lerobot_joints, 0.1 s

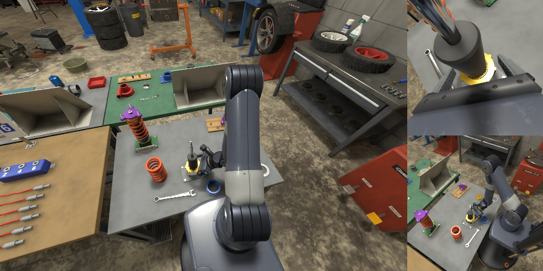R joints 14 56 126 108 48 -2, 383 84 80, 37 64 -67, 87 -50 0, 101. Torso joints 523. Base. Head -16 52. Camera 14 133 802, 60 -17 -79, -27 -96 0
{"j1.pos": 13.7, "j2.pos": 56.0, "j3.pos": 125.5, "j4.pos": 107.9, "j5.pos": 48.1, "j6.pos": -2.3, "grip.pos": 92, "t1.pos": 522.5, "forward.pos": 0.0, "left.pos": 0.0, "turn_left.pos": 0.0, "pan.pos": -15.6, "tilt.pos": 51.7}

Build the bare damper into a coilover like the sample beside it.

{"j1.pos": 17.4, "j2.pos": 54.7, "j3.pos": 126.7, "j4.pos": 104.1, "j5.pos": 48.0, "j6.pos": -2.1, "grip.pos": 92, "t1.pos": 522.5, "forward.pos": 0.0, "left.pos": 0.0, "turn_left.pos": 0.0, "pan.pos": -15.6, "tilt.pos": 51.7}
